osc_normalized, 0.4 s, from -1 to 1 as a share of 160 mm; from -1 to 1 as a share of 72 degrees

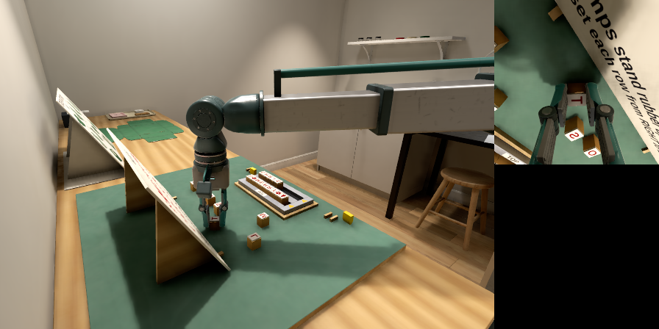R 692 -492 41, 0 0 -100, 85 -52 0, 21. Base. Camera 899 -44 370, -51 -77 -38, -83 55 -1

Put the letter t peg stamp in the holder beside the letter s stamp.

[-0.061, -0.006, 0.069, 0.000, 0.000, 0.014, 0.75, 0.000, 0.000, 0.000]
